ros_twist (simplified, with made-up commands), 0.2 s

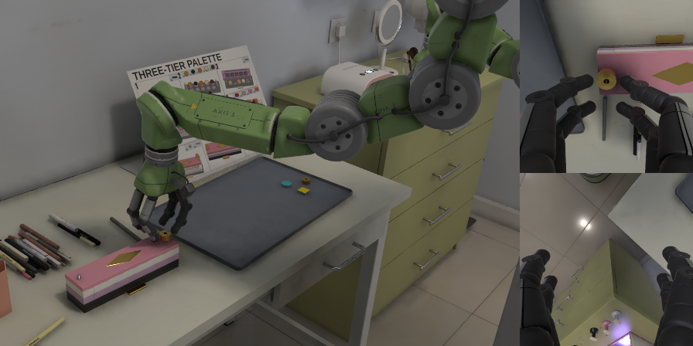R 436 -259 203, 0 0 -100, 60 80 0, 126, tips 18 -74 147, 18 74 147, -18 74 147, -18 -74 147. L 472 471 73, 7 0 -100, -10 100 0, 30, tips 18 23 147, 18 -23 146, -18 -21 146, -18 21 146. Base. Camera -418 964 695, 69 -57 -44, -61 -79 6

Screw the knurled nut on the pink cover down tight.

right_twist: {linear: {x: 0.000, y: 0.000, z: 0.000}, angular: {x: 0.00, y: 0.00, z: 0.00}}
right_gripper: {position: 0.126}
right_thumb: {thumb_x: 0.000, thumb_y: 0.000, thumb_z: 0.000}
right_index: {index_x: 0.000, index_y: 0.000, index_z: 0.000}
right_middle: {middle_x: 0.000, middle_y: 0.000, middle_z: 0.000}
right_ring: {ring_x: 0.000, ring_y: 0.000, ring_z: 0.000}
left_twist: {linear: {x: -0.010, y: 0.031, z: 0.001}, angular: {x: 0.00, y: -0.01, z: 2.04}}
left_gripper: {position: 0.029}
left_thumb: {thumb_x: 0.000, thumb_y: 0.000, thumb_z: 0.000}
left_index: {index_x: 0.000, index_y: 0.000, index_z: 0.000}
left_middle: {middle_x: 0.000, middle_y: -0.008, middle_z: 0.005}
left_ring: {ring_x: 0.000, ring_y: 0.000, ring_z: 0.000}
cmd_vel: {linear: {x: 0.000, y: 0.000}, angular: {z: 0.00}}
